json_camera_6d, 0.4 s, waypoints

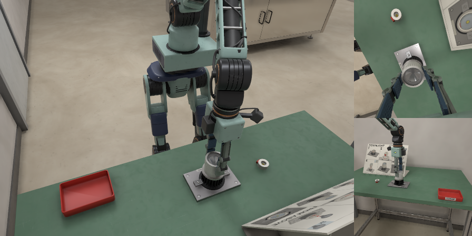R 109 121 708, -3 76 65, 30 63 -72, 57. Base. Camera 1506, 3 -76 -65
{"arm": {"position": [0.109, 0.121, 0.708], "rotation": [0.955, -0.169, 0.244, 0.296, 0.627, -0.720], "gripper": 0.057}, "base": [0.000, 0.000, 0.000]}

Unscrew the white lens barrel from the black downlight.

{"arm": {"position": [0.109, 0.121, 0.708], "rotation": [0.363, -0.604, 0.710, 0.932, 0.253, -0.261], "gripper": 0.044}, "base": [0.000, 0.000, 0.000]}
